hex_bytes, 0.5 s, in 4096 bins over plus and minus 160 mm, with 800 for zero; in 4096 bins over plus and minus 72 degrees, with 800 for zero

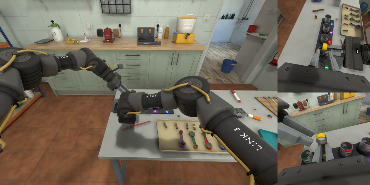R -43 466 539, 3 34 94, 100 0 -3, 11. L -73 421 549, 64 77 -3, -4 0 -100, 26. Base. Camera 1370, 0 61 79, 100 0 0

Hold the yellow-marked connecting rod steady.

7C380B817800800800F1988980297480F8007F2C2B800800800
